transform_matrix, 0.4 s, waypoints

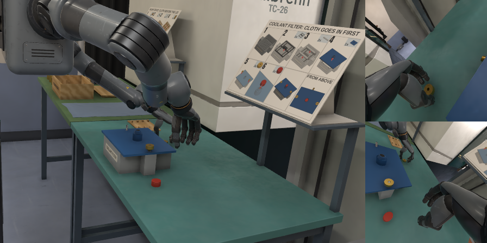R 458 -182 967, 0 -1 -100, 82 58 0, 36, tips 17 21 124, 26 72 124, 6 73 125, -15 73 121. L 594 213 829, 0 0 -100, -94 34 0, 40, tips 17 -19 124, 26 -75 125, 6 -76 125, -15 -76 121. Base. Camera -104 -1200 1366, 46 84 -28, 89 -45 10
right matrix: -0.577 0.817 0.000 0.458 0.817 0.577 -0.006 -0.182 -0.004 -0.003 -1.000 0.967; gripper: 0.036; thumb: 0.017 0.021 0.124; index: 0.026 0.072 0.124; middle: 0.006 0.073 0.125; ring: -0.015 0.073 0.121
left matrix: -0.336 -0.942 0.002 0.594 -0.942 0.336 -0.005 0.213 0.004 -0.003 -1.000 0.829; gripper: 0.040; thumb: 0.017 -0.019 0.124; index: 0.026 -0.075 0.125; middle: 0.006 -0.076 0.125; ring: -0.015 -0.076 0.121
base: 0.000 0.000 0.000

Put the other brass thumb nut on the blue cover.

right thumb: 0.017 0.020 0.124; ring: -0.015 0.072 0.121
left matrix: -0.335 -0.942 0.005 0.595 -0.942 0.335 -0.006 0.214 0.004 -0.007 -1.000 0.813; gripper: 0.042; thumb: 0.017 -0.017 0.124; index: 0.026 -0.076 0.125; middle: 0.006 -0.075 0.125; ring: -0.016 -0.076 0.121
